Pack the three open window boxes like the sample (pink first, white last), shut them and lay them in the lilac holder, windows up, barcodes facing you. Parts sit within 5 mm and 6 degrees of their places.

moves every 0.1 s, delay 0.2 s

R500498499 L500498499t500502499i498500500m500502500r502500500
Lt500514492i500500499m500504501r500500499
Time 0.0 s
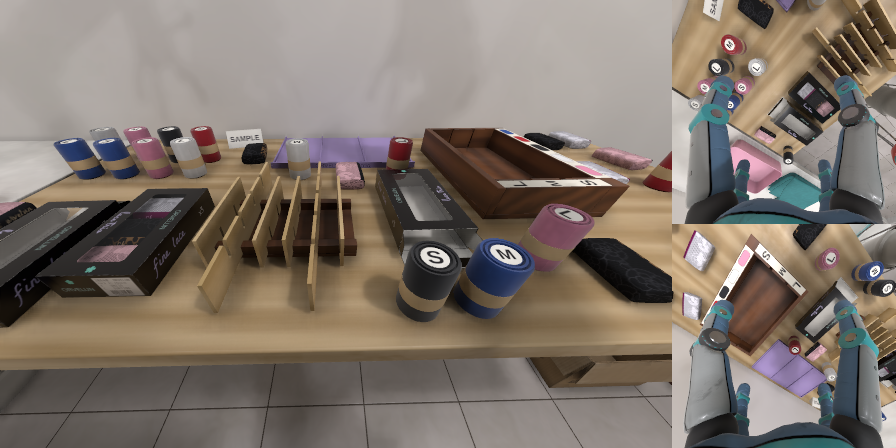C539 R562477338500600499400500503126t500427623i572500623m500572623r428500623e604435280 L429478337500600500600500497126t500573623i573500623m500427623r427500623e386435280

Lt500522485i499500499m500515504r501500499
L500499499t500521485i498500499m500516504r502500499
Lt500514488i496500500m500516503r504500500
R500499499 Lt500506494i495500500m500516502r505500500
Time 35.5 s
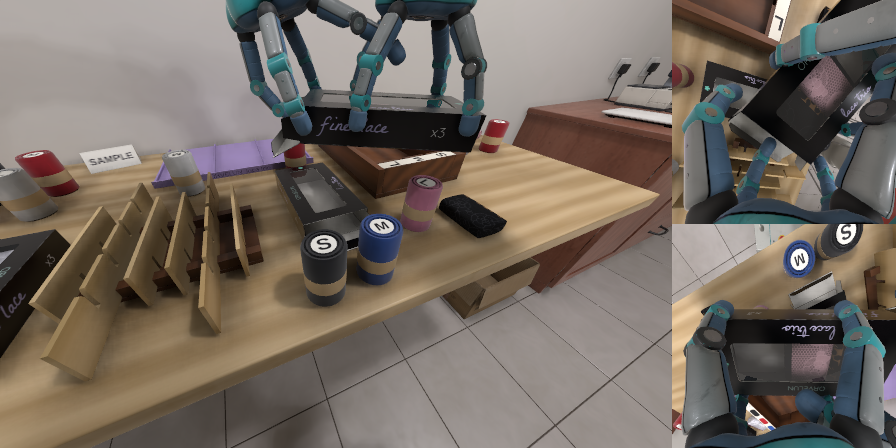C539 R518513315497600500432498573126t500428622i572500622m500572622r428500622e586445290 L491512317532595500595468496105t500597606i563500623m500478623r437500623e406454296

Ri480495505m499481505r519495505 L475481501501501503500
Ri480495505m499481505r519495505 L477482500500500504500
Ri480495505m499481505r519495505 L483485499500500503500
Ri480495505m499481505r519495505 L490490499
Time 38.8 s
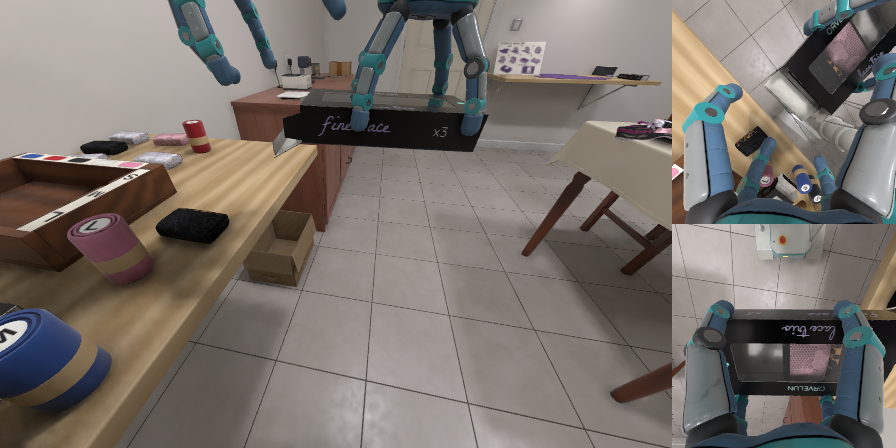C538 R518513315497600501432498573126t500428622i572500622m500572622r428500622e585445292 L477503318527596501596473494105t500597606i563500623m500478623r437500623e395448288

Ri480495505m499480505r519495505 B497449486
Ri480495505m499480505r519495505 L500498499 B496447496
Ri480495505m499480505r519495505 B496447499
Ri480495505m499480505r519495505 B499447499
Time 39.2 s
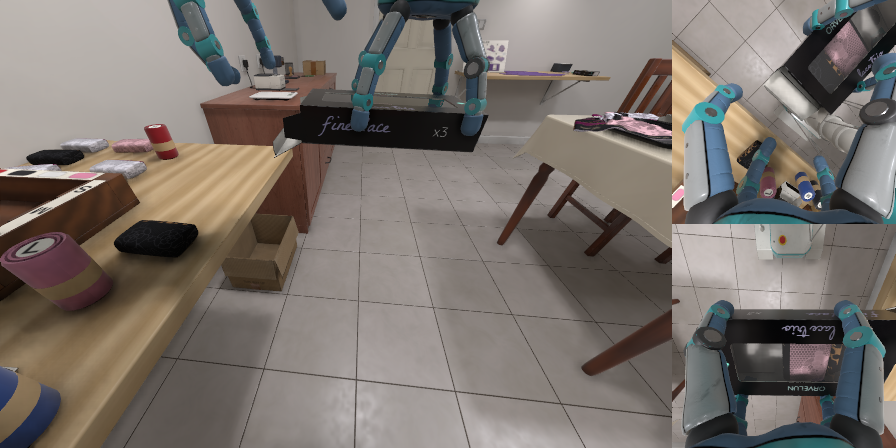C539 R518513315497600500432498573126t500428622i572500622m500572622r428500622e586445290 L477503318527596500596473495105t500597606i563500623m500478623r437500623e396448290

R500498499i480495505m499480505r519495505 B509447498
Ri481495505m499480505r519495505 B522446512
Ri481495505m499480505r519495505 B534447519
R498500502i481495505m499480505r519495505 B543448521
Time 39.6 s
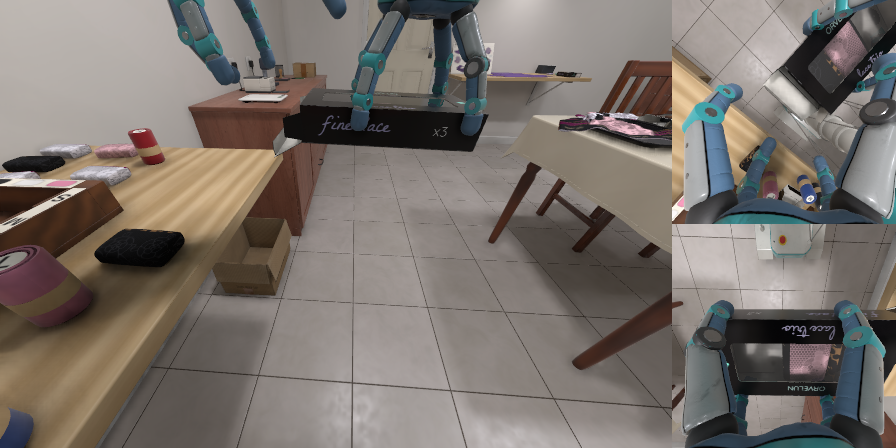C538 R518512315497600501432497573126t500428622i572500622m500572622r428500622e586445290 L477502318527596501596473494105t500597606i563500623m500478623r437500623e395448289

Ri480495505m499480505r519495505 B551449522
Ri480495505m499480505r519495505 L500498498 B557450522
Ri481495505m499480505r519495505 B561451523
Ri481495505m499480505r519495505 B562453523
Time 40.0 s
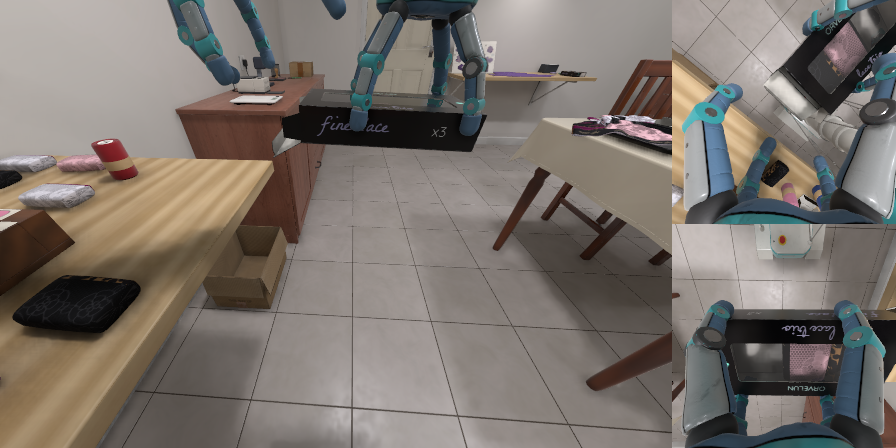C538 R518513315497600501432498573126t500428622i572500622m500572622r428500622e586445288 L477502318527596501596473494105t500597606i563500623m500478623r437500623e396448287

Ri481495505m498480505r519495505 B560454523
Ri481495505m498480505r519495505 B555454523
Ri481495505m498480505r519495505 B548455523
Ri481495505m498480505r519495505 B538456523
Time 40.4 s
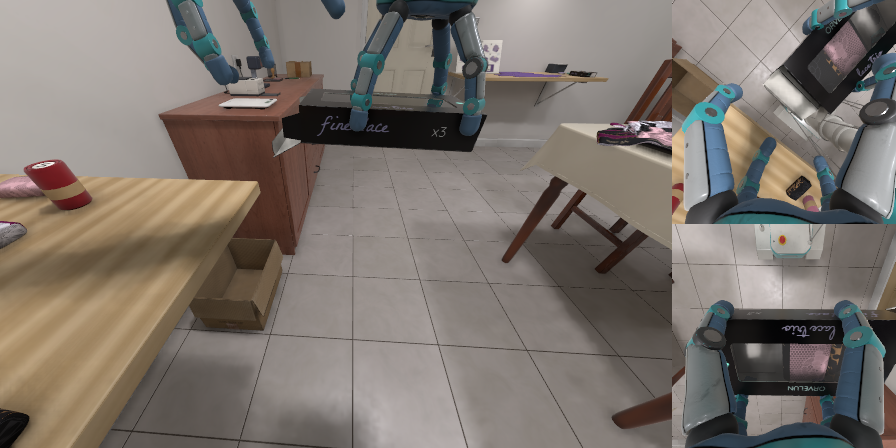C539 R518513315497600500432498573126t500428622i572500622m500572622r428500622e586445287 L477503318527596500596473495105t500597606i563500623m500478623r437500623e395448287

Ri481495505m498480505r519495505 B527456524
Ri481495505m498480505r519495505 B516456524
Ri481495505m498480505r519495505 B506456526
Ri481495505m498480505r519495505 B501456533
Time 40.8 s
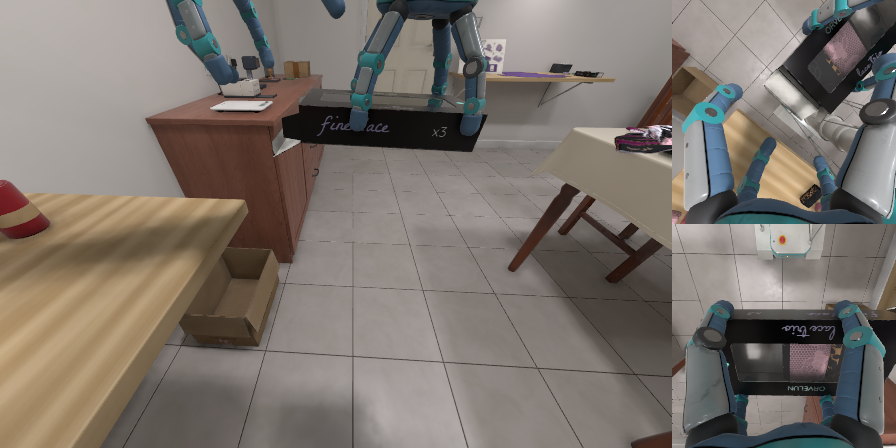C539 R518513315497600500432498573126t500428622i572500622m500572622r428500622e586445290 L477503318527596500596473495105t500597606i563500623m500478623r437500623e396447289

Ri481495505m498480505r519495505 B500458528
Ri481495505m498480505r519495505 B502460525
R502500501500500500500i481495505m498480505r519495505 B505460542
Ri481495505m498480505r519495505 L499499500 B507461565
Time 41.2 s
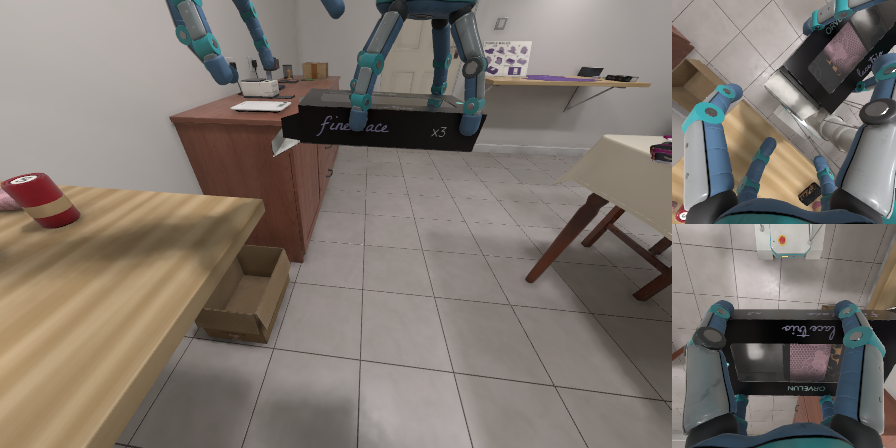C538 R518513315498600501432498573126t500428622i572500622m500572622r428500622e586445290 L477502318527596501596473495105t500597606i563500623m500478623r437500623e396448290

R496498498i481495505m498480505r519495505 L496499498500499500500 B507462582
Ri481495505m498480505r519495505 B507465590
Ri481495505m498480505r519495505 L500499500 B508468592
Ri481495505m498480505r519495505 L500499501 B509471598
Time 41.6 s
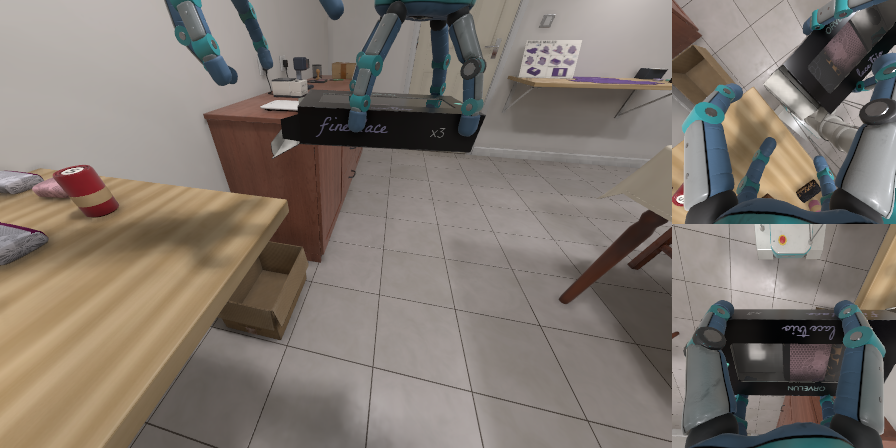C538 R517513315498600500432498573126t500428622i572500622m500572622r428500622e586446291 L476503318527596501596473495105t500597606i563500623m500478623r437500623e396448290

Ri481495505m498480505r519495505 B509473605
R498498499i481495505m498480505r519495505 B509477606
Ri481495505m498480505r519495505 B509481603
Ri481495505m498480505r519495505 L500499500 B509484600
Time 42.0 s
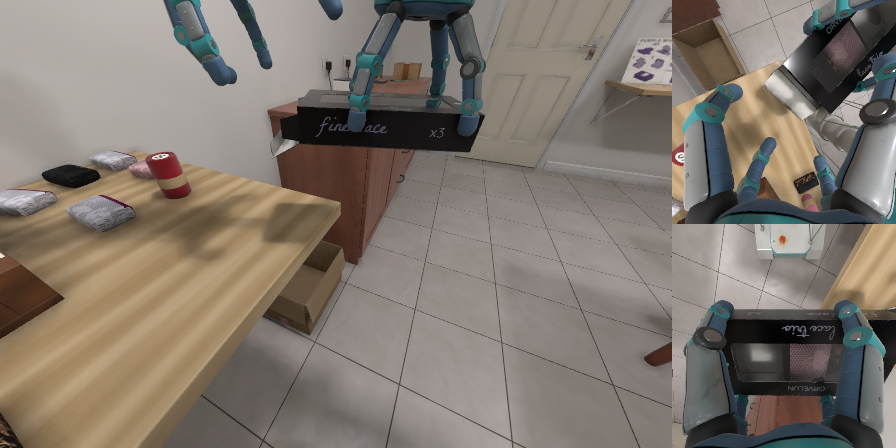C538 R517513315498600500432498573126t500428622i572500622m500572622r428500622e588446287 L476503318527596501596473495105t500597606i563500623m500478623r437500623e398448293

Ri481495505m498480505r519495505 B509488595
R500499500i481495505m498480505r519495505 B509491587
Ri481495505m498480505r519495505 B509494577
Ri481495505m498480505r519495505 B509497568
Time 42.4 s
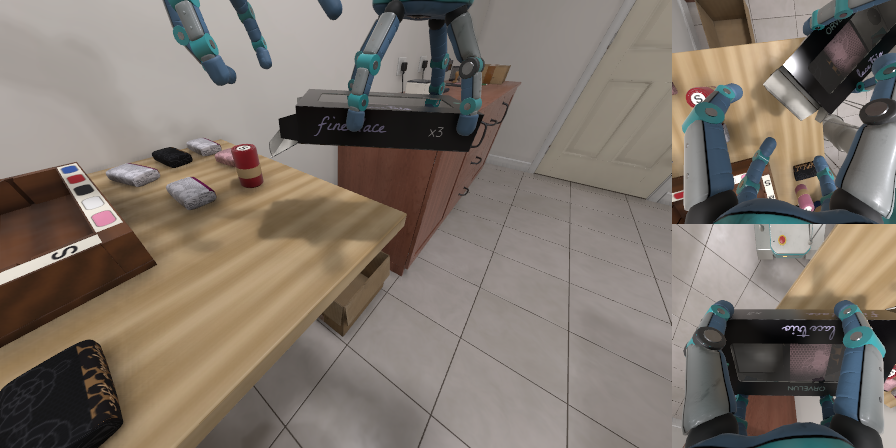C538 R517513315498600500432498573126t500428622i572500622m500572622r428500622e587445288 L476503318527596501596473495105t500597606i563500623m500478623r437500623e397448293

Ri481495505m498480505r519495505 B508500559
Ri481495505m498480505r519495505 B507502548
Ri481495505m498480505r519495505 B506504534
R501498499i481495505m498480505r519495505 L501499500 B505505522
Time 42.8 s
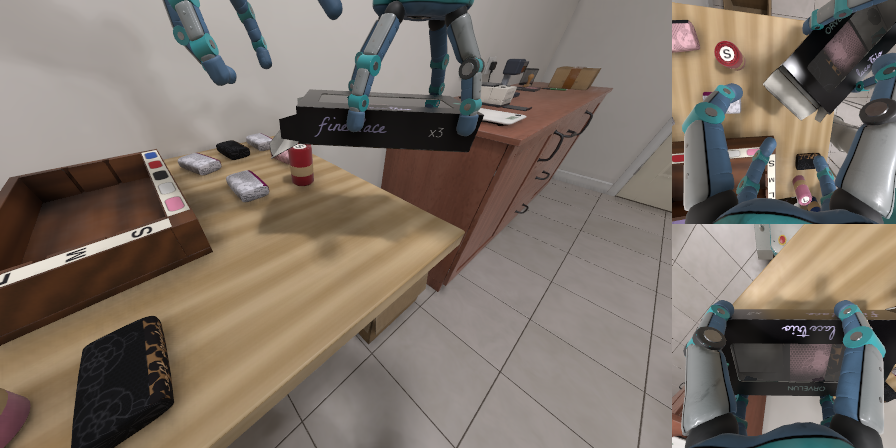C539 R517513315498600500432498573126t500428622i572500622m500572622r428500622e585446291 L476503318527596501596473495105t500597606i563500623m500478623r437500623e395448290

Ri481495505m498480505r519495505 B503506511
R501498498i481495505m498480505r519495505 L501498498
R501498498i481495505m498480505r519495505
Ri481495505m498480505r519495505
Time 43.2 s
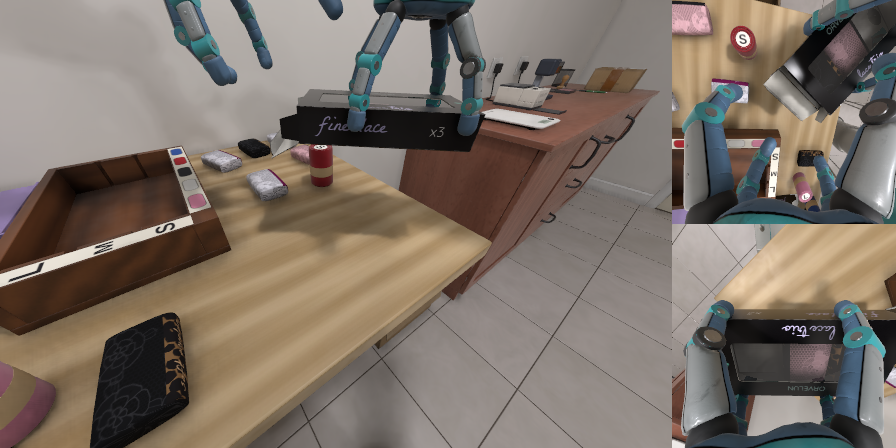C539 R517513315498600500432498573126t500428622i572500622m500572622r428500622e585445290 L476503318527596500596473495105t500597606i563500623m500478623r437500623e395448290

Ri481495505m498480505r519495505
Ri481495505m498480505r519495505
Ri481495505m498480505r519495505
Ri481495505m498480505r519495505
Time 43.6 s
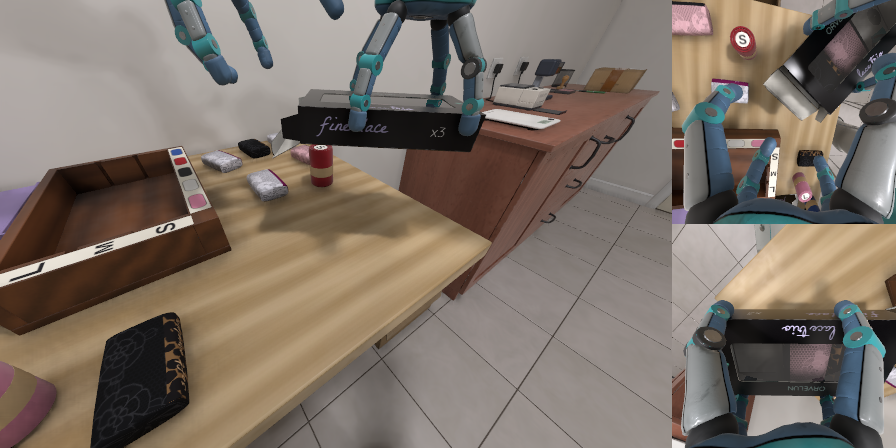C539 R517513315498600500432498573126t500428622i572500622m500572622r428500622e586445290 L476503318527596500596473495105t500597606i563500623m500478623r437500623e395448290

Ri481495505m498480505r519495505
Rt499515504i481495505m498480505r519495505
Rt499515504i481495505m498480505r519495505 B500500500
R496498497t499515504i481495505m498480505r519496505 L496501503500497500500
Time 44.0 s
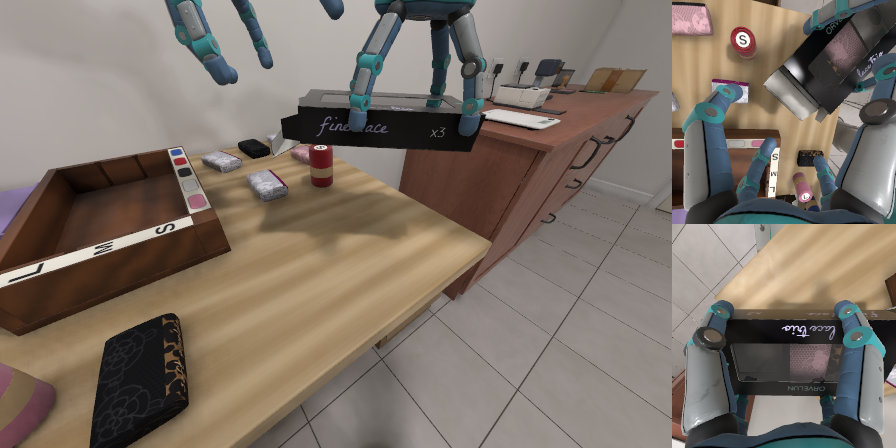C539 R517513315498600500432498573126t500428622i572500622m500572622r428500622e586445290 L476503318527596500596473495105t500597606i563500623m500478623r437500623e395448290

R490498493t499515504i481496505m498480505r519496505 L490504511500493501500
R489498492t499515504i481496505m498480505r519496505 L482508518500488501500
Rt499515504i481496505m498480505r519496505 L476511524501484501500
Rt499515504i481496505m498480505r519496505 L473513529501482501500
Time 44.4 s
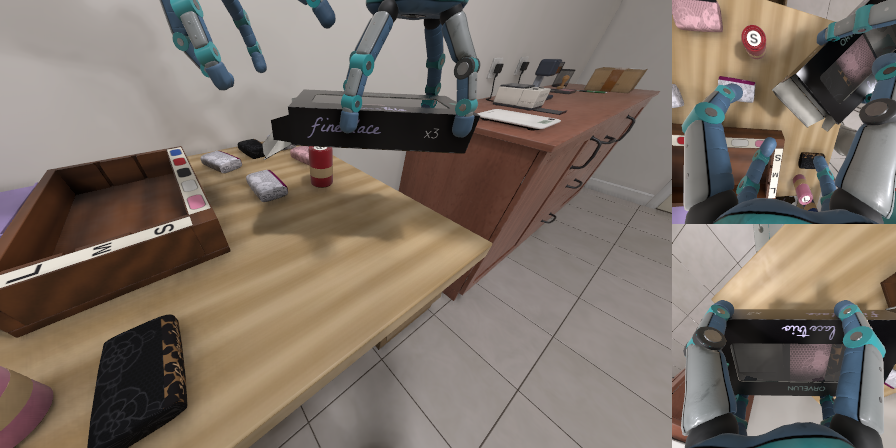C539 R515513314498600500432498573126t500428622i572500622m500572622r428500622e584445291 L474504321526597502597474502105t500597606i563500623m500478623r437500623e395448290

Rt499515504i481496505m498480505r519496505 L472514531501481502500
Rt499515504i481496505m498480505r519496505 L471514531501481502500
R500498499t499515504i481496505m498480505r519496505 L472514530501481502500
Rt499515504i481496505m498480505r519496505 L472514530501481501500
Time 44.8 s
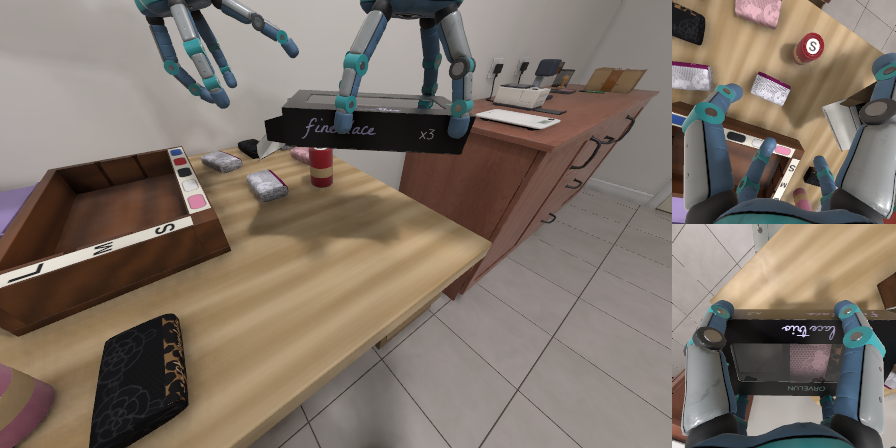C539 R514513313498600500432498573126t500428622i572500622m500572622r428500622e583445291 L462511335522597510593476528105t500597606i563500623m500478623r437500623e391451288

Rt499515504i481496505m498480505r519496505 L473514530501481501500
Rt499515504i481496505m498480505r519496505 L472514530500481502500
Rt499515504i481496505m498480505r519496505 L472514530500481502500
Rt499515504i481496505m498480505r519496505 L473514530501481502500
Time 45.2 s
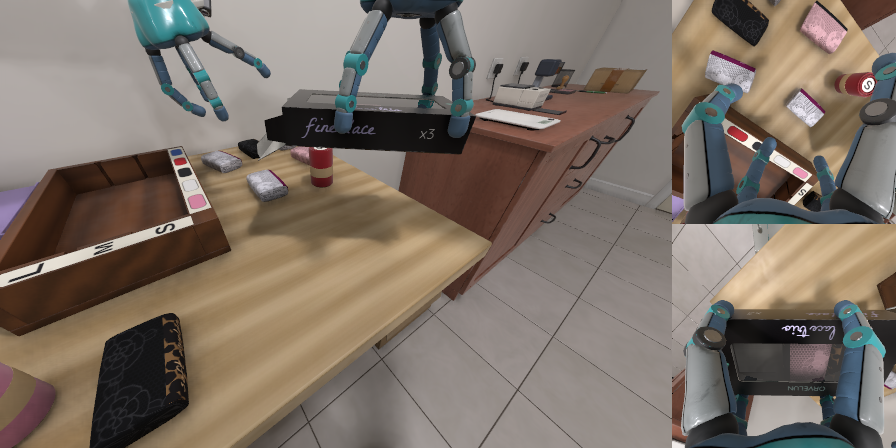C539 R514513313498600500432498573126t500428622i572500622m500572622r428500622e583445291 L449518348516597516581478554105t500597606i563500623m500478623r437500623e390454288

Rt499515504i481496505m498480505r519496505 L474515529501482502500
Rt499515504i481496505m498480505r519496505 L479517522501486501500
Rt499515504i481496505m498480505r519496505 L489519512501492501500
Rt499515504i481496505m498480505r519496505 L495515504
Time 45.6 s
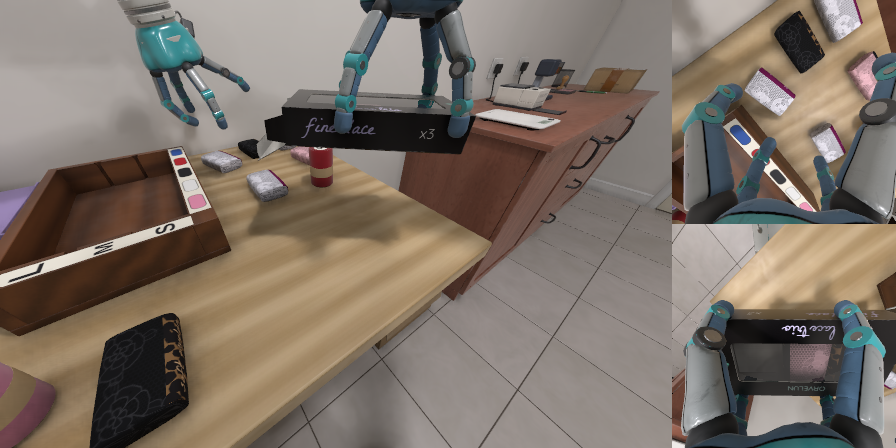C539 R514513313498600500432498573126t500428622i572500622m500572622r428500622e583445291 L437525362509598520564479574105t500597606i563500623m500478623r437500623e393459291

Rt499515504i481496505m498480505r519496505 L499506501501499500500
Rt499515504i481496505m498480505r519496505
Rt499515504i481496505m498480505r519496505 L500498499500500500500
Rt499515504i481496505m498480505r519496505
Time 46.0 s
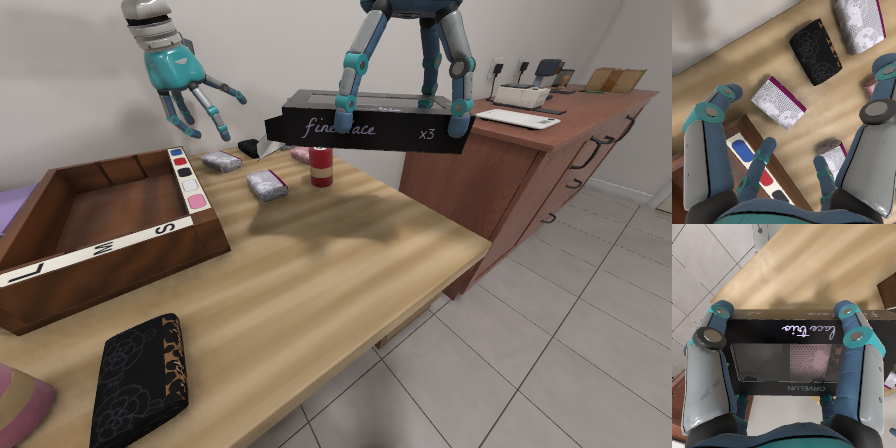C539 R514513313498600500432498573126t500428622i572500622m500572622r428500622e583445291 L435530364507597521560479577105t500597606i563500623m500478623r437500623e395462292

Rt499515504i481496505m498480505r519496505
Rt499515504i481496505m498480505r519496505 Lm500506501
Rt499515504i481496505m498480505r519496505 Lm500512495
Rt499515504i481496505m498480505r519496505 Lm500512495
Rt499515504i481496505m498480505r519496505 Lm500512494
Rt499515504i481496505m498480505r519496505 Lm500511493
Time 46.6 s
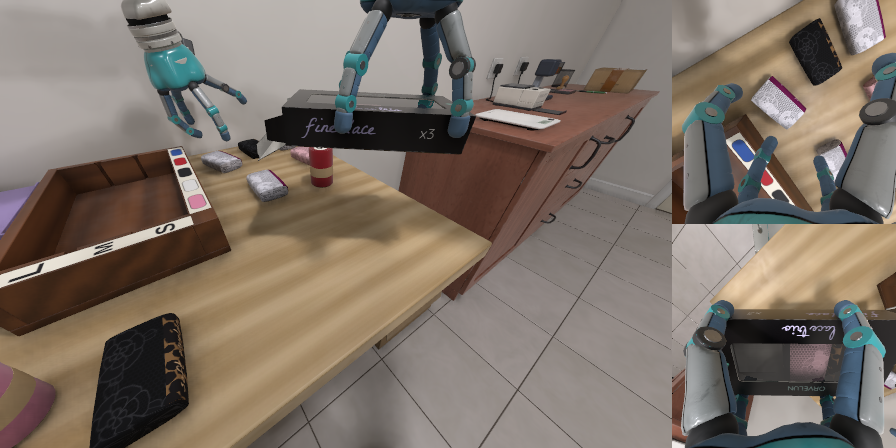C539 R514513313498600500432498573126t500428622i572500622m500572622r428500622e583445291 L435530364507598521561479577101t500597606i563500623m500482623r437500623e395462292

Rt499515504i481496505m498480505r519496505 Lm500511493
Rt499515504i481496505m498480505r519496505 Lm500510493
Rt499515504i481496505m498480505r519496505 Lm500510492
Rt499515504i481496505m498480505r519496505 Lm500509492
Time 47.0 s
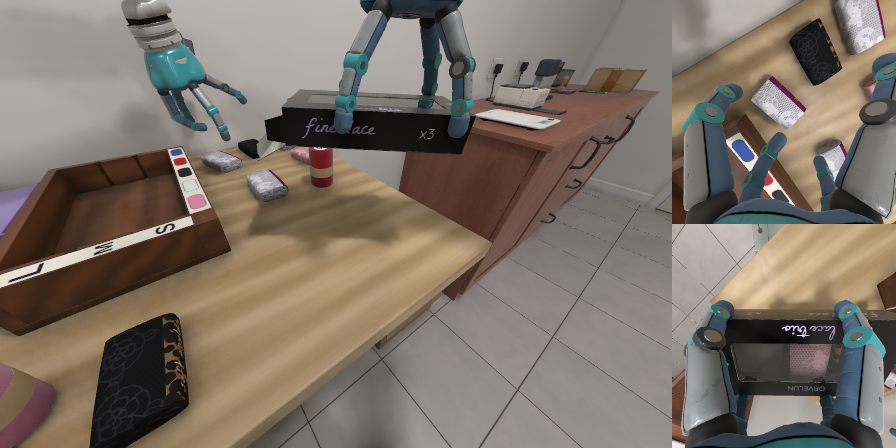C539 R514513313498600500432498573126t500428622i572500622m500572622r428500622e583445291 L435530364507598521561479577086t500597606i563500623m500496615r437500623e395462292

Rt499515504i481496505m498480505r519496505 Lm500509491
Rt499515504i481496505m498480505r519496505 Lm500508491
Rt499515504i481496505m498480505r519496505 Lm500508491
Rt499515504i481496505m498480505r519496505 Lm500507490
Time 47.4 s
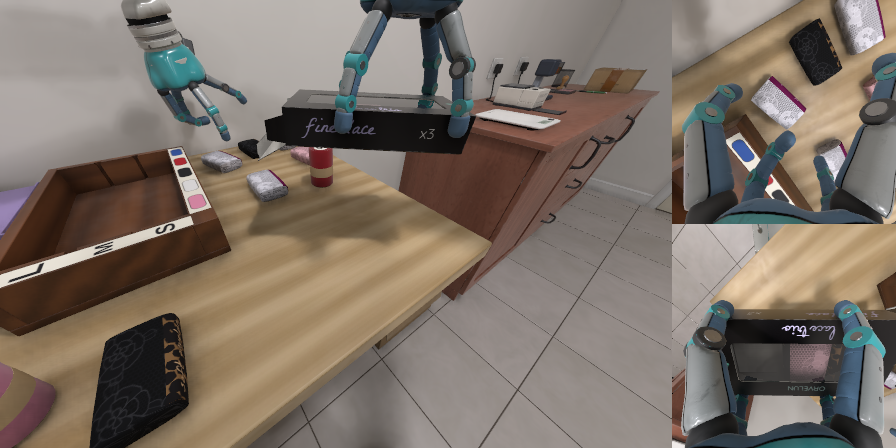C539 R514513313498600500432498573126t500428622i572500622m500572622r428500622e583445291 L435530364507598521561479577076t500597606i563500623m500507606r437500623e395462292

Rt499515504i481496505m498480505r519496505 L500500505499499498500m500507490
Rt499515504i481496505m498480505r519496505 L501502514497499496500m500504492
Rt499515504i481496505m498480505r519496505 L502508514496499496500m500503493
Rt499515504i481496505m498480505r519496505 L502515509498499497500m500501495
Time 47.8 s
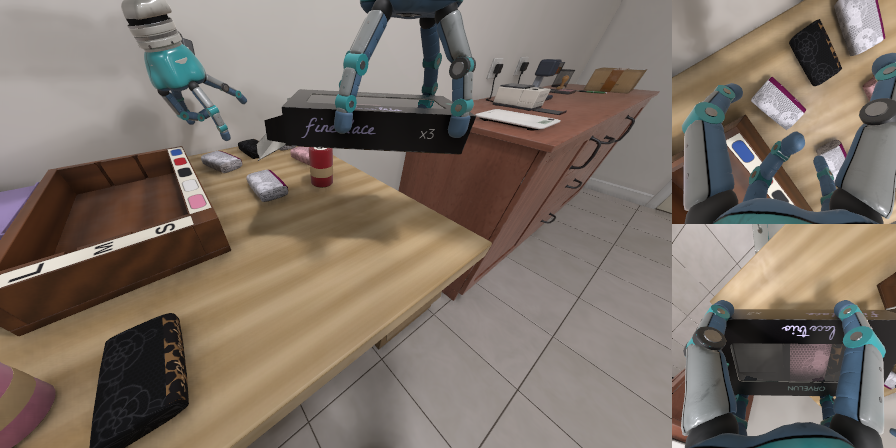C539 R514513313498600500432498573126t500428622i572500622m500572622r428500622e583445291 L435530365508598520560479577067t500597606i563500623m500516595r437500623e396463292

Rt499515504i481496505m498480505r519496505 L500520503m500501495
Rt499515504i481496505m497480505r519496505 L499522500m500500496
Rt499515504i481496505m497480505r519496505 L500521500m500500496
Rt499515504i481496505m497480505r519496505 L500520499500500500500m500500496
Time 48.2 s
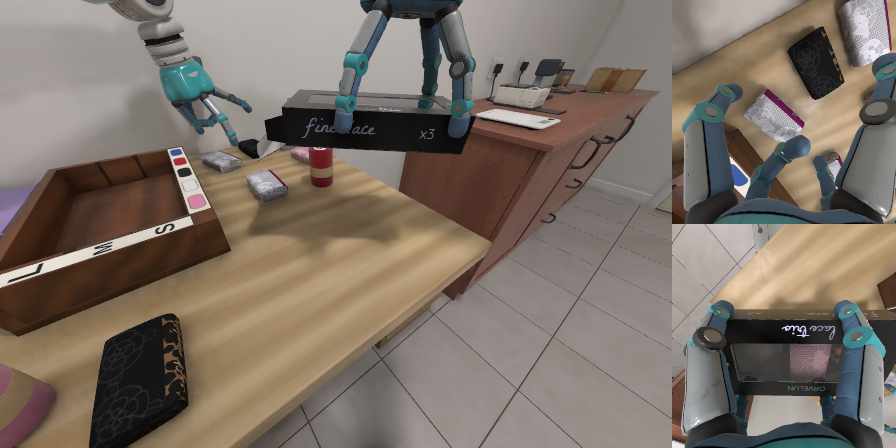C539 R514513313498600500432498573126t500428622i572500622m500572622r428500622e583445291 L436537369512598517558479579065t500597606i563500623m500518588r437500623e402469295

Rt499515504i481496505m497480505r519496505 L500517499m500499496
Rt499515504i481496505m497480505r519496505 L500514499m500499496
Rt499515504i481496505m497480505r519496505 L500508499m500499496
Rt499515504i481496505m497480505r519496505
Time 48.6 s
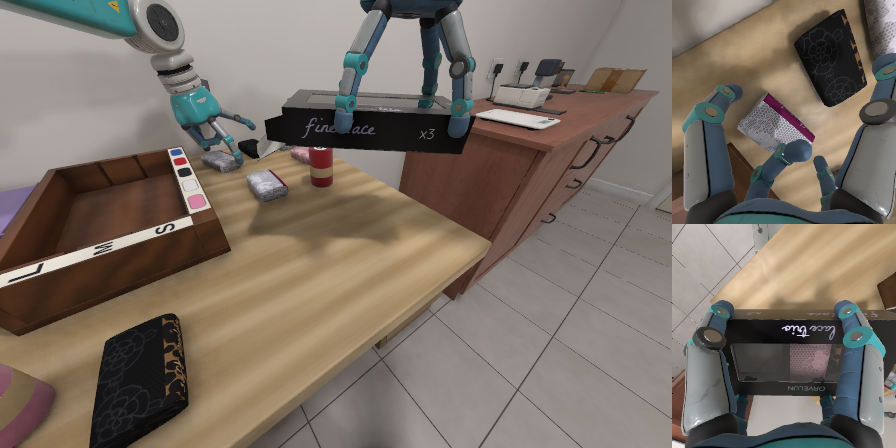C539 R514513313498600500432498573126t500428622i572500622m500572622r428500622e583445291 L435546369512598517558479579065t500597606i563500623m500518583r437500623e404475295

Rt499515504i481496505m497480505r519496505 L500499499
Rt499515504i481496505m497480505r519496505
Rt499515504i481496505m497480505r519496505 Li498500500r502500500
Rt499515504i481496505m497480505r519496505 Li487500502r513500502
Rt499515504i481496505m497480505r519496505 Li487500502r513500502
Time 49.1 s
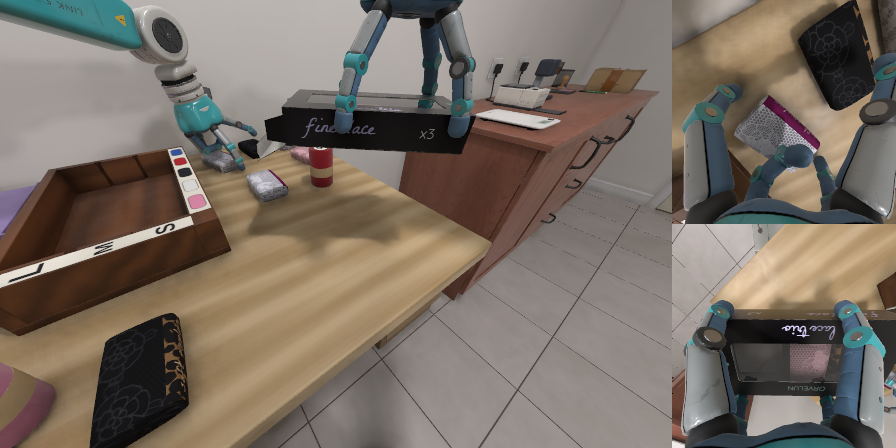C539 R514513313498600500432498573126t500428622i572500622m500572622r428500622e583445291 L436549369512598517558479579066t500597606i563500623m500517579r437500623e404476295

Rt499515504i481496505m497480505r519496505 Li487500501r513500501
Rt499515504i481496505m497480505r519496505 Li488500500r511500500
Rt499515504i481496505m497480505r519496505 Li491500500r509500500
Rt499515504i482496505m497480505r519496505 Li492500499r507500499
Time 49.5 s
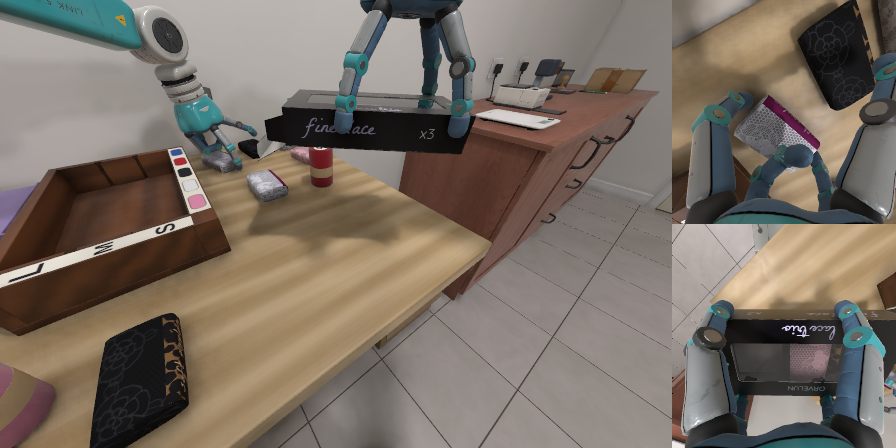C539 R514513313498600500432498573126t500428622i572500622m500572622r428500622e583445291 L436549369512598517558479579066t500597606i550500624m500517579r450500625e404476295

Rt499515504i482496505m497480505r519496505 Li491500499r508500499
Rt499515504i481496505m497480505r519496505 Li491500499r509500499
Rt499515504i481496505m497480505r519496505
Rt499515504i481496505m497480505r519496505
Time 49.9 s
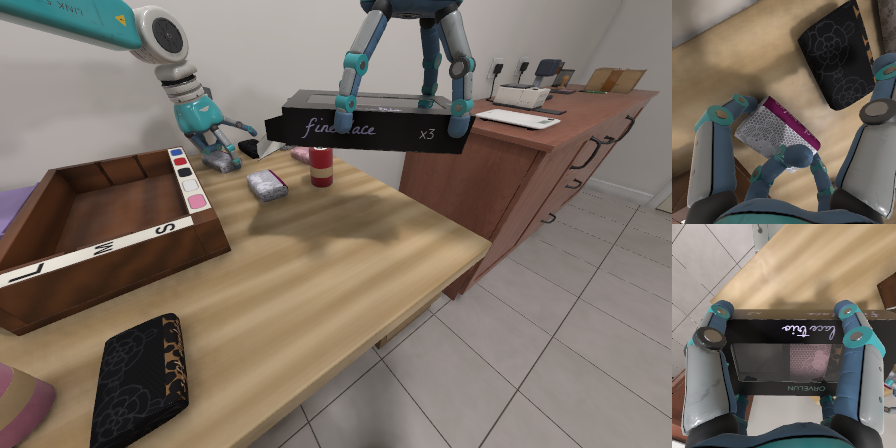C539 R514513313498600500432498573126t500428622i572500622m500572622r428500622e583445291 L436549369512598517558479579066t500597606i545500624m500517579r454500624e404476295

Rt499515504i481496505m497480505r519496505
Rt499515504i481496505m497480505r519496505
Rt499515504i481496505m497480505r519496505
Rt499515504i481496505m497480505r519496505 L500492499
Rt499515504i481496505m497480505r519496505 L500482499
Rt499515504i481496505m497480505r519496505 L502477499500496500500
Rt499515504i481496505m497480505r519496505 L506479498500491500500
Rt499515504i481496505m497480505r519496505 L509486497500486500500
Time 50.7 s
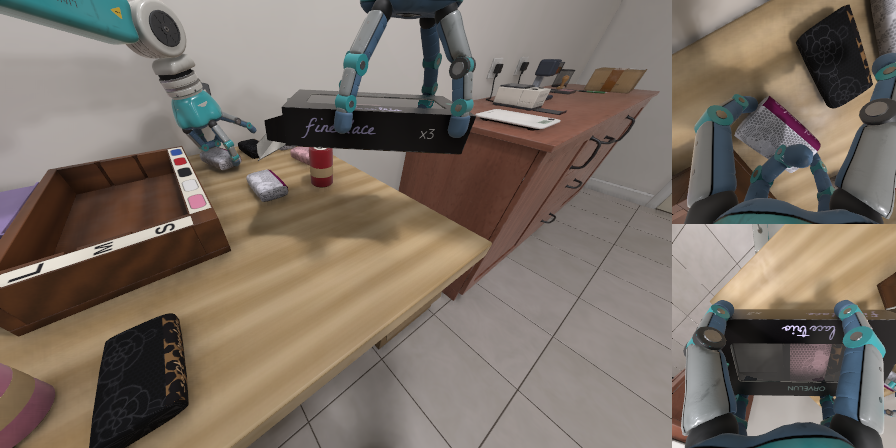C539 R514513313498600500432498573126t500428622i572500622m500572622r428500622e583445291 L436546369512598517558479579066t500597606i545500624m500517579r454500624e403474295

Rt499515504i481496505m497480505r519496505 L511493497500484500500e504491502
Rt499515504i481496505m497480505r519496505 L511499497500484500500e506494502
Rt499515504i481496505m497480505r519496505 L510502497500485500500e506498502
Rt499515504i481496505m497480505r519496505 L507509497500490500500e506503502
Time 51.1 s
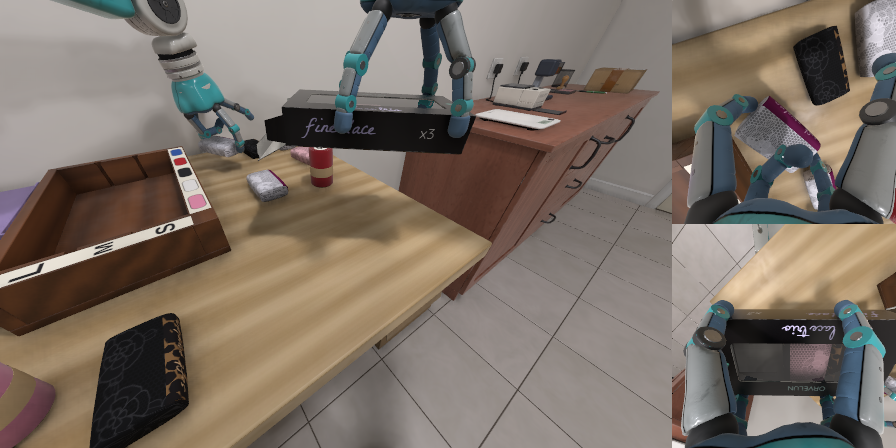C539 R514513313498600500432498573126t500428622i572500622m500572622r428500622e583445291 L439540369509598519542479588066t500597606i545500624m500517579r454500624e403469296

Rt499515504i481496505m497480505r519496505 L503515499500495499500
Rt499515504i481496505m497480505r519496505 L500517499
Rt499515504i481496505m497480505r519496505 L500514499500500500500
Rt499515504i481496505m497480505r519496505 L500507499
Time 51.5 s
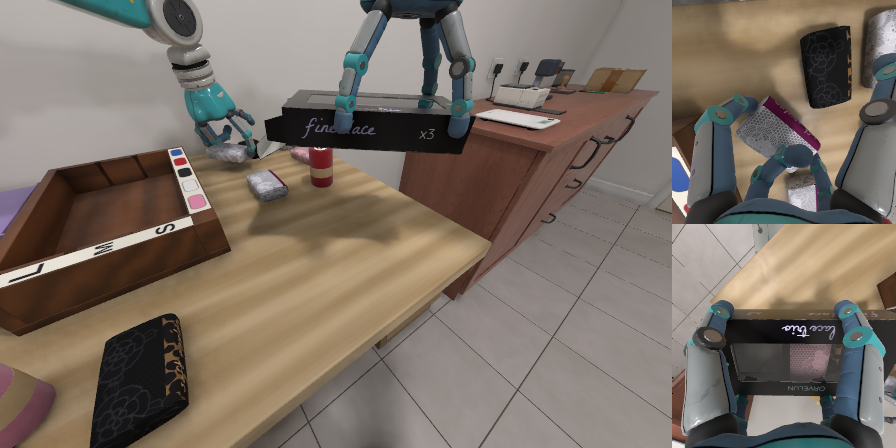C539 R514513313498600500432498573126t500428622i572500622m500572622r428500622e583445291 L442544368506598520528479594066t500597606i545500624m500517579r454500624e406470296

Rt499515504i481496505m497480505r519496505 L500502499
Rt499515504i481496505m497480505r519496505
Rt499515504i481496505m497480505r519496505
Rt499515504i481496505m497480505r519496505 Li497500500r504500500
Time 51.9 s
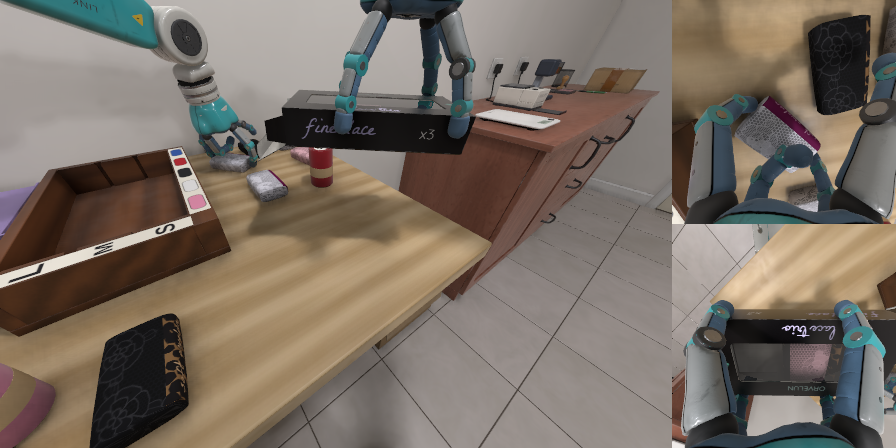C539 R514513313498600500432498573126t500428622i572500622m500572622r428500622e583445291 L442549368506598520528479594066t500597606i545500624m500517579r454500624e407473296

Rt499515504i481496505m497480505r519496505 Li513500499r489500500
Rt499515504i481496505m497480505r519496505 Lr487500499
Rt499515504i481496505m497480505r519496505 Li513500499r487500499
Rt499515504i481496505m497480505r519496505 Li510500499r489500499
Rt499515504i481496505m497480505r519496505
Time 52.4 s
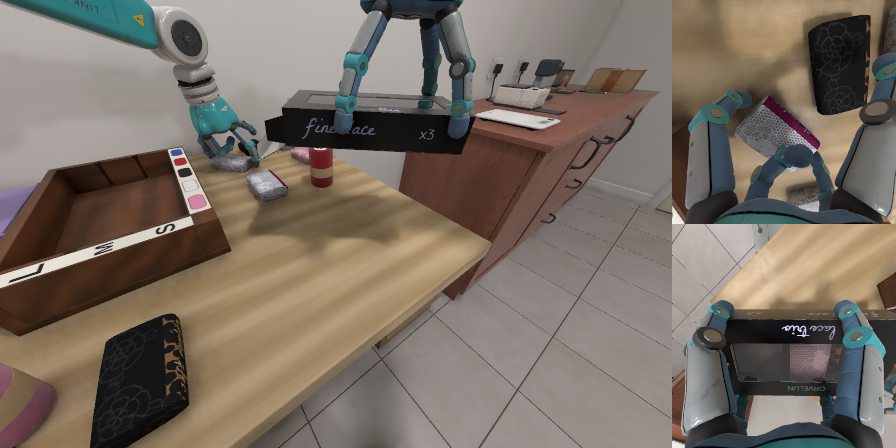C539 R514513313498600500432498573126t500428622i572500622m500572622r428500622e583445291 L442549368506598520528479594066t500597606i555500624m500517579r445500624e407473296

Rt499515504i481496505m497480505r519496505 Li504500500r496500500
Rt499515504i481496505m497480505r519496505
Rt499515504i481496505m497480505r519496505
Rt499515504i481496505m497480505r519496505
Rt499515504i481496505m497480505r519496505
Rt499515504i481496505m497480505r519496505
Rt499515504i481496505m497480505r519496505
Rt499515504i481496505m497480505r519496505
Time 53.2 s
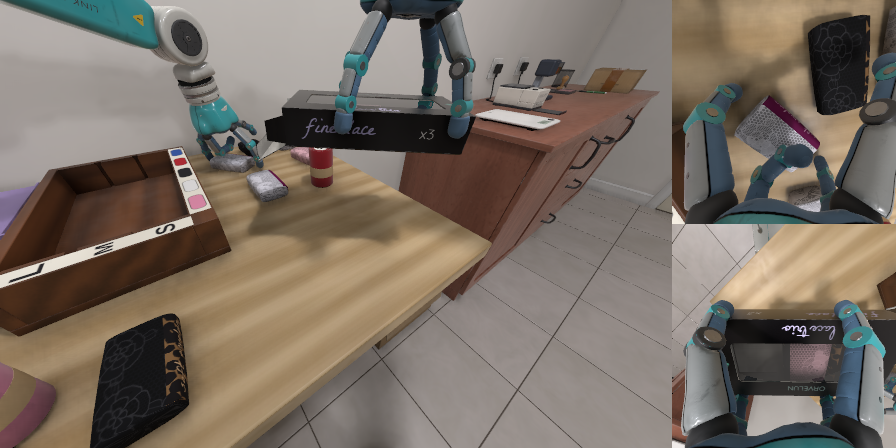C539 R514513313498600500432498573126t500428622i572500622m500572622r428500622e583445291 L442549368506598520528479594066t500597606i563500623m500517579r437500624e407473296

Rt499515504i481496505m497480505r519496505 L500493499
Rt499515504i481496505m497480505r519496505 L500485499
Rt499515504i481496505m497480505r519496505 L499477495
Rt499515504i481496505m497480505r519496505 L497473490
Rt499515504i481496505m497480505r519496505 L496476487
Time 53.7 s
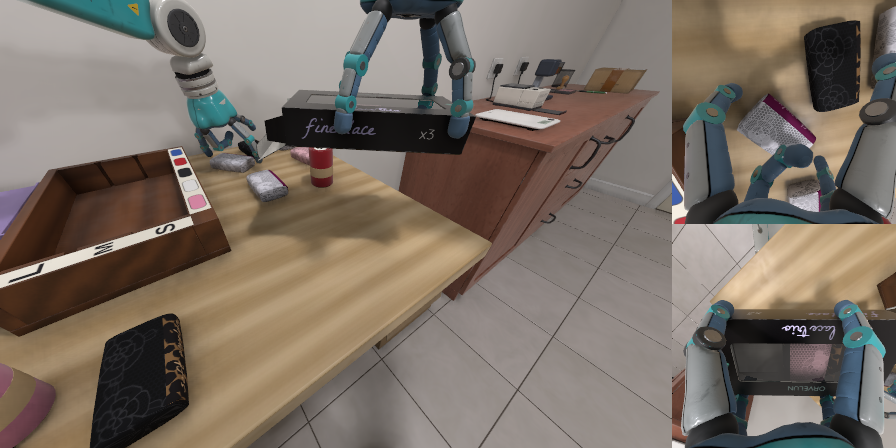C539 R514513313498600500432498573126t500428622i572500622m500572622r428500622e583445291 L442545368506598520528479594066t500597606i563500623m500517579r437500624e406471296

Rt499515504i481496505m497480505r519496505 L496483486
Rt499515504i481496505m497480505r519496505 L497491489
Rt499515504i481496505m497480505r519496505
Rt499515504i481496505m497480505r519496505
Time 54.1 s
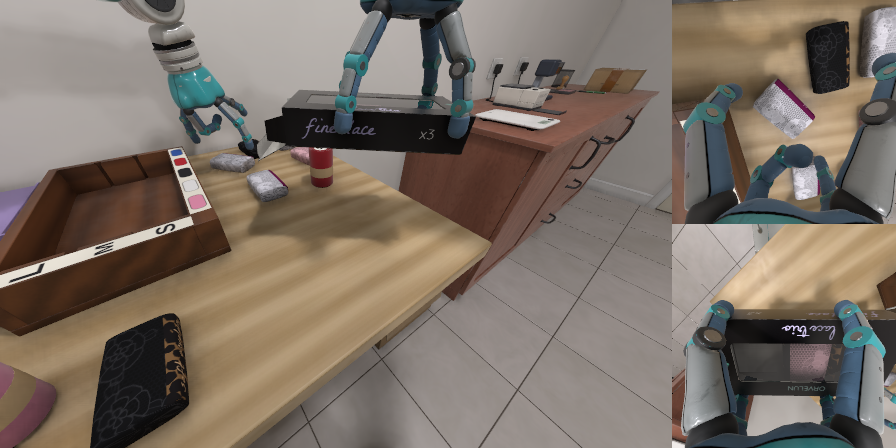C539 R514513313498600500432498573126t500428622i572500622m500572622r428500622e583445291 L440537363506598520528479594066t500597606i563500623m500517579r437500624e399465294

Rt499515504i481496505m497480505r519496505
Rt499515504i481496505m497480505r519496505 L500498499m500500503
Rt499515504i481496505m497480505r519496505 Lm500497509
Rt499515504i481496505m497480505r519496505 Lm500496510
Rt499515504i481496505m497480505r519496505 Lm500495510
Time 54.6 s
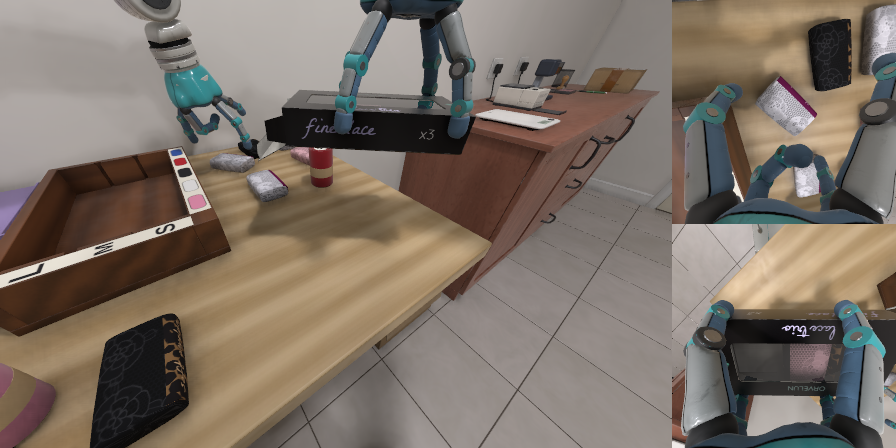C539 R514513313498600500432498573126t500428622i572500622m500572622r428500622e583445291 L440536362506598520528479594066t500597606i563500623m500517580r437500624e398464294

Rt499515504i481496505m497480505r519496505 Lm500495510
Rt499515504i481496505m497480505r519496505 Lm500494510
Rt499515504i481496505m497480505r519496505 Lm500494509
Rt499515504i481496505m497480505r519496505 Lm500493509
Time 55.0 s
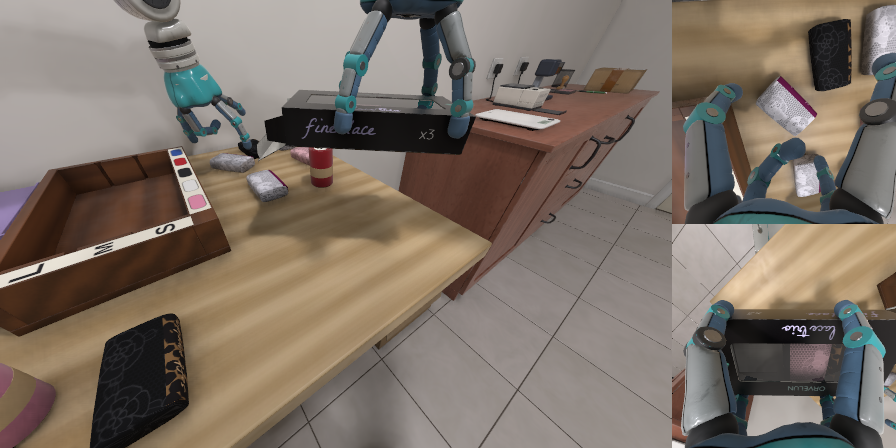C539 R514513313498600500432498573126t500428622i572500622m500572622r428500622e583445291 L440536362506598520528479594070t500597606i563500623m500513591r437500624e398464294

Rt499515504i482496505m497480505r519496505 Lm500492509
Rt499515504i482496505m497480505r519496505 Lm500492509
Rt499515504i481496505m497480505r519496505 Lm500491508
Rt499515504i481496505m497480505r519496505 Lm500491508
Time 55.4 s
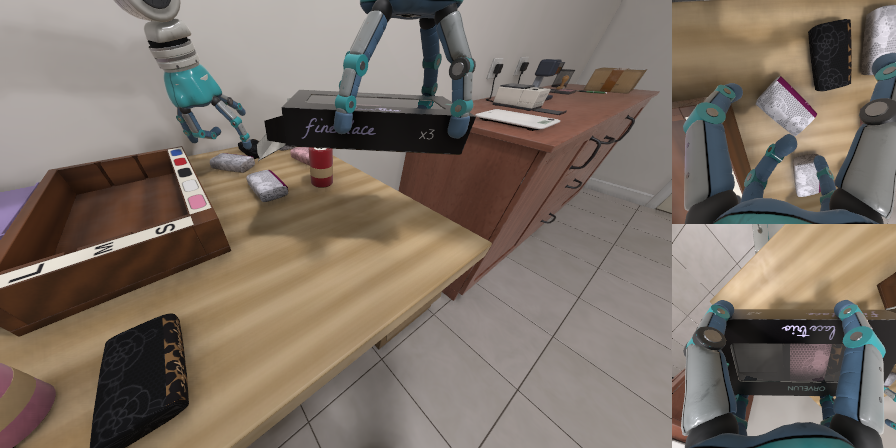C539 R514513313498600500432498573126t500428622i572500622m500572622r428500622e583445291 L440536362506598520528479594077t500597606i563500623m500506602r437500624e398464294

Rt499515504i481496505m497480505r519496505 Lm500490507
Rt499515504i481496505m497480505r519496505 Lm500490507
Rt499515504i481496505m497480505r519496505 L501504499500500501500m500489506
Rt499515504i481496505m497480505r519496505 L501513500m500491505
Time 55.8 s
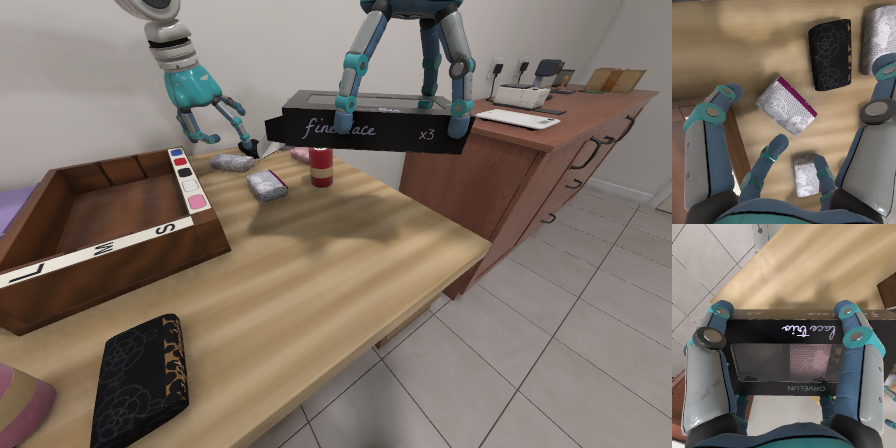C539 R514513313498600500432498573126t500428622i572500622m500572622r428500622e583445291 L440536362506598520528479594086t500597606i563500623m500497611r437500624e398464294

Rt499515504i481496505m497480505r519496505 L501519500m500493505
Rt499515504i482496505m497480505r519496505 L500520499m500495504
Rt499515504i482496505m497480505r519496505 L500517499m500496503
Rt499515504i481496505m497480505r519496505 L499514499m500496503
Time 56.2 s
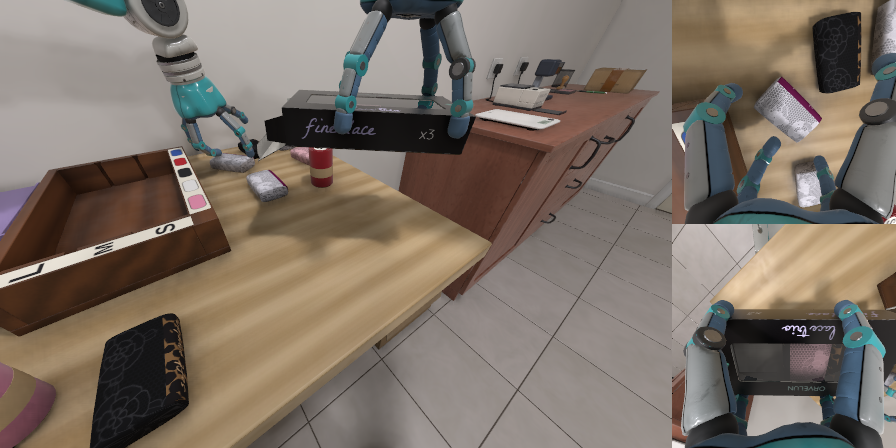C539 R514513313498600500432498573126t500428622i572500622m500572622r428500622e583445291 L440542362505598520528480594098t500597606i563500623m500485618r437500624e400467294

Rt499515504i481496505m497480505r519496505 L500509499m500496503
Rt499515504i481496505m497480505r519496505 Lm500497502
Rt499515504i482496505m497480505r519496505
Rt499515504i482496505m497480505r519496505
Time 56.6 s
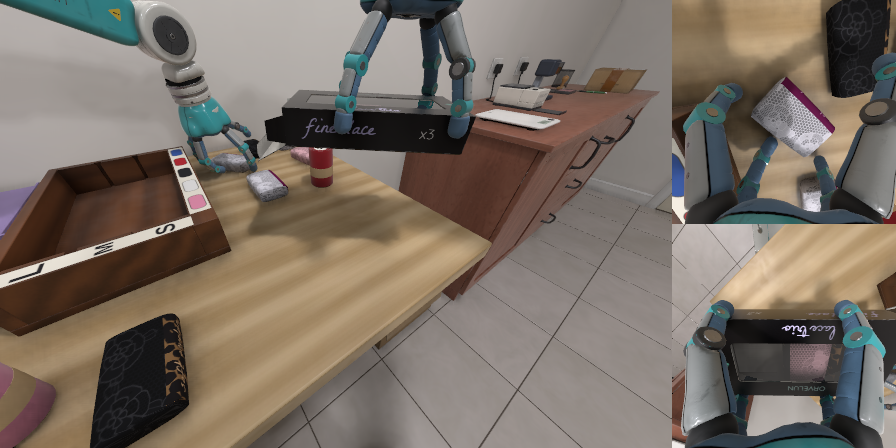C539 R514513313498600500432498573126t500428622i572500622m500572622r428500622e583445291 L440549362505598520528479594103t500597606i563500623m500480622r437500624e401471294

Rt499515504i481496505m497480505r519496505
Rt499515504i481496505m497480505r519496505 Li487500502r512500502
Rt499515504i481496505m497480505r519496505 Lr514500502
Rt499515504i482496505m497480505r519496505 Li487500502r514500502
Rt499515504i482496505m497480505r519496505 Li488500501r512500501
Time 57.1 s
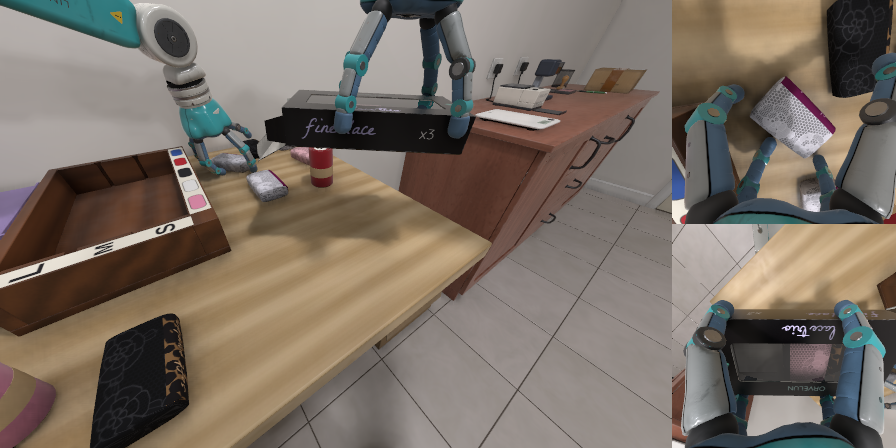C539 R514513313498600500432498573126t500428622i572500622m500572622r428500622e583445291 L440549362505598520528479594104t500597606i561500624m500479623r438500624e401471295

Rt499515504i482496505m497480505r519496505 Li490500500r509500500
Rt499515504i481496505m497480505r519496505
Rt499515504i481496505m497480505r519496505 Li493500499r505500499
Rt499515504i481496505m497480505r519496505 Li492500499r506500499
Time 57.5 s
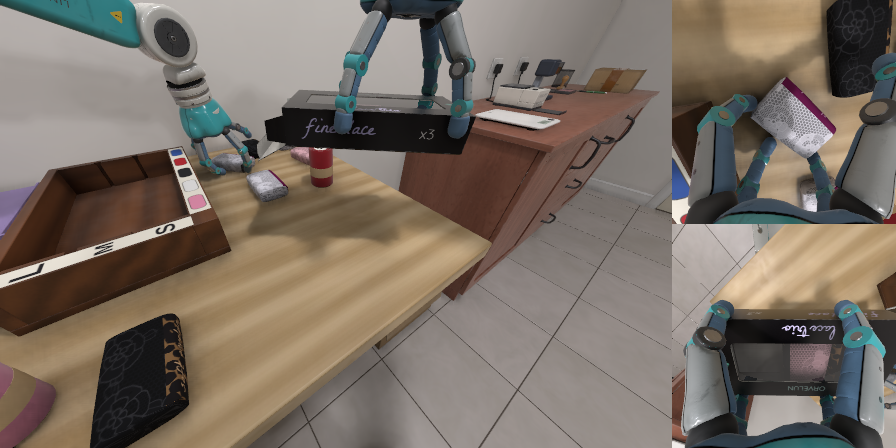C539 R514513313498600500432498573126t500428622i572500622m500572622r428500622e583445291 L440549362505598520528479594104t500597606i546500625m500478623r454500626e401471295

Rt499515504i482496505m497480505r519496505
Rt499515504i482496505m497480505r519496505 Lr507500499
Rt499515504i482496505m497480505r519496505
Rt499515504i481496505m497480505r519496505
